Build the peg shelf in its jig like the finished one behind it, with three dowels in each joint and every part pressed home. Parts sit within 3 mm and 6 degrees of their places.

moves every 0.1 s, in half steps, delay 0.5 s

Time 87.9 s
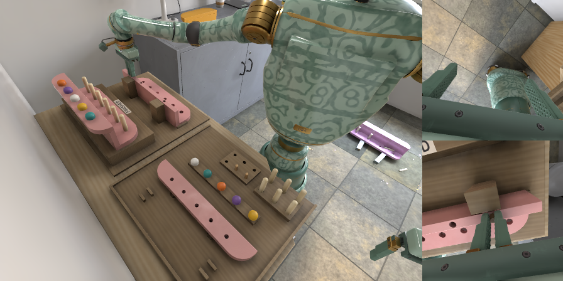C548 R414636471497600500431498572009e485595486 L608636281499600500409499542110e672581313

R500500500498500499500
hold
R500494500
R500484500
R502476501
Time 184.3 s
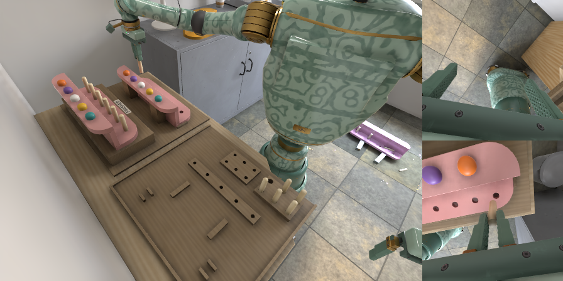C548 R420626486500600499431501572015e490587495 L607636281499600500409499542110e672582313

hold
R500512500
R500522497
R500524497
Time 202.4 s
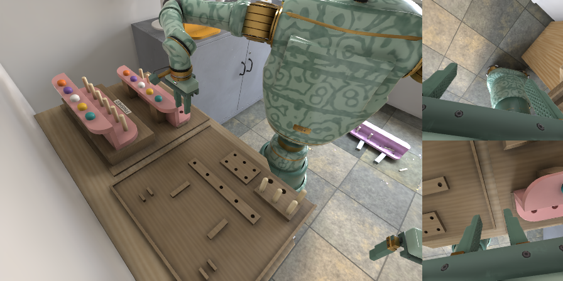C548 R479624398500600501431499572037e466567469 L607636281499600500409499542110e672582313

R588498429
R588498432496500499500
R589498434
R592498437
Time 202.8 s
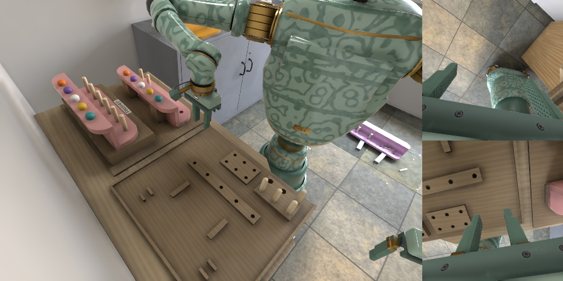C548 R496624381500600501431499572037e459557442 L607636281499600500409499542110e672582313

R593498438
R595498439
R594500441
R594502441
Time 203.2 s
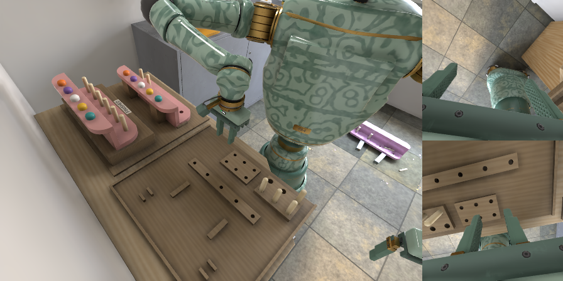C548 R514624366499600501431499572037e464551414 L607636281499600500409499542110e672582313

R592504440
R592510440
R590518443498500499500
R579530450
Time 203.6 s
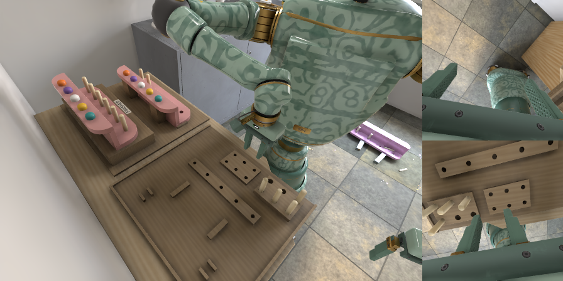C548 R534624353499600500431499572037e476547390 L607636281499600500409499542110e672582313

R563538458
R538540474
R517534488
R505520494
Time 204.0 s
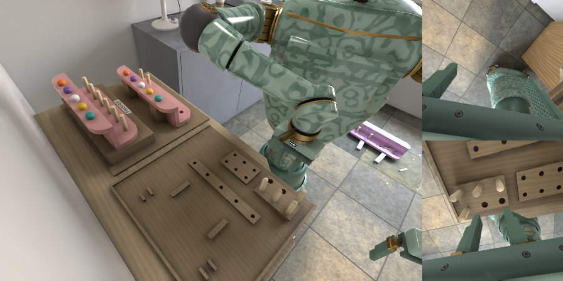C548 R554626340499600500431499572037e494548373 L607636281499600500409499542110e672582313

R501506498
hold
hold
R500512500
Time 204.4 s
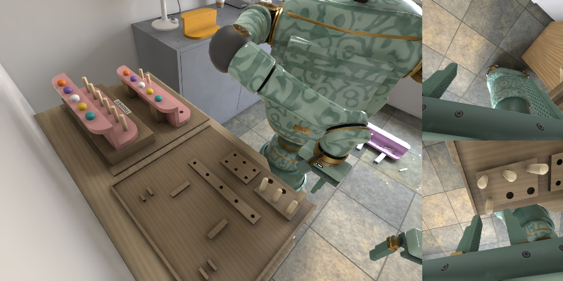C548 R568634332500600501431499572037e508554365 L607636281499600500409499542110e672582313

R500524500
R500528500
R500524500
R500516503
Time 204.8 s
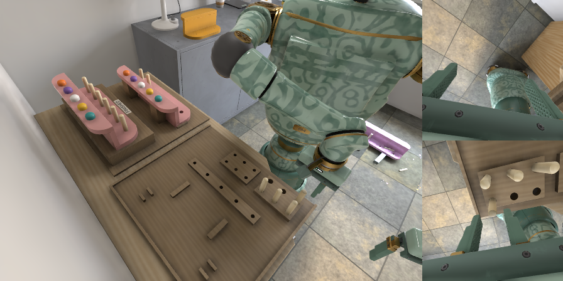C548 R569636331500600500431500572037e509556364 L607636281499600500409499542110e672582313

hold
R500500500
R500500500500500500464
hold
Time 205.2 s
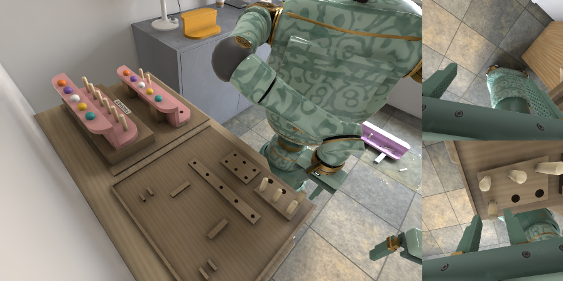C548 R569641331500600500431500572037e509559364 L607636281499600500409499542110e672582313

hold
hold
R500498500
hold
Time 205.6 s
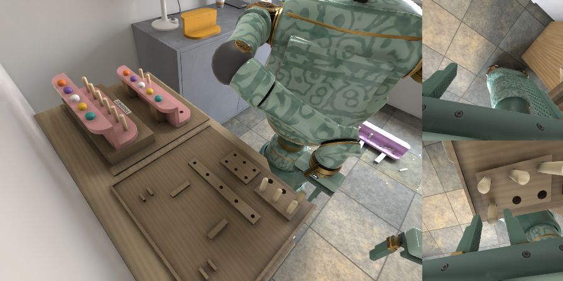C548 R569643331500600500431500572037e510561364 L607636281499600500409499542110e672582313

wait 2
R500478503
R500456503
R494432505e484460511
R487416510
R468412521
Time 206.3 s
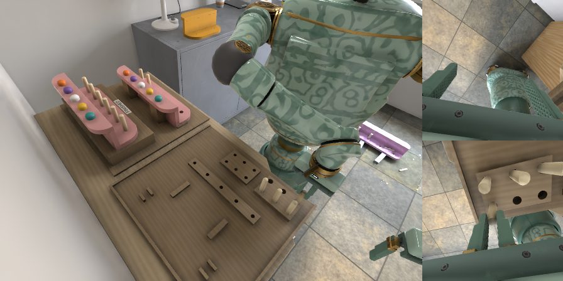C548 R569643331500600500431500572015e510561364 L607636281499600500409499542110e672582313

R450416532
R433432544
R418448553
R410468557
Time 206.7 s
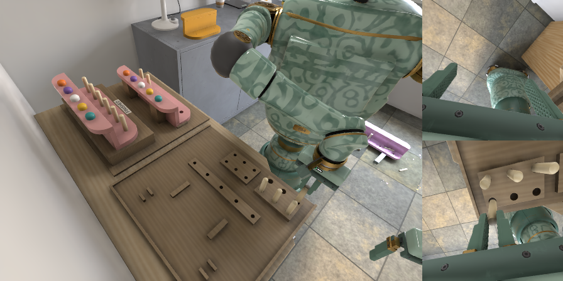C548 R568634331500600499431500572015e508555365 L607636281499600500409499542110e672582313

R408482557
R406492559e422504581
R405498561e423514590
R405502561e432516594
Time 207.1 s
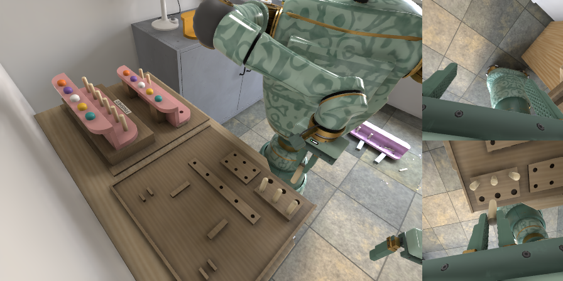C548 R558616337500600499431501572015e497542373 L607636281499600500409499542110e672582313

R407502562e441520599
R405502563
R407502565
R410500567
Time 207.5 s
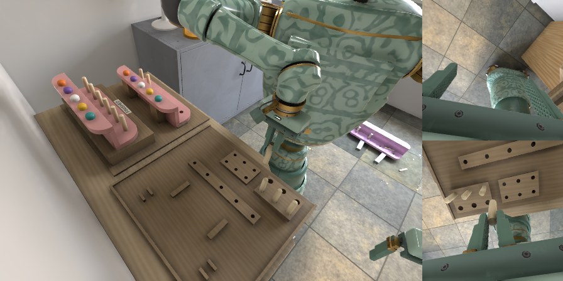C548 R538611350500600499431501572015e479540390 L607636281499600500409499542110e672582313

R413502570
R415502574
R417502578
R420502580
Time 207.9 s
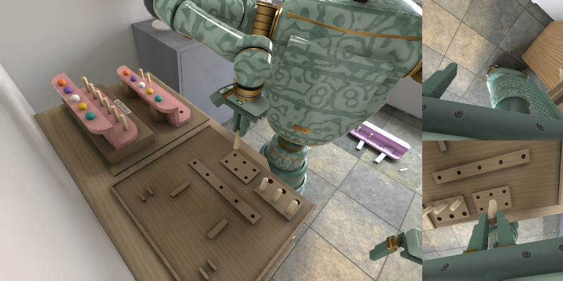C548 R518611362500600499431501572015e466544412 L607636281499600500409499542110e672582313

R422502581
R425500584
R427502588
R432502591
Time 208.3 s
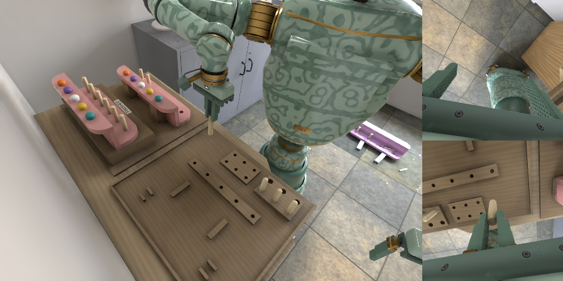C548 R499611377501600499431501572015e460552439 L607636281499600500409499542110e672582313

R435502594e553556579
R439502595
R442502594
R445502601e561506565
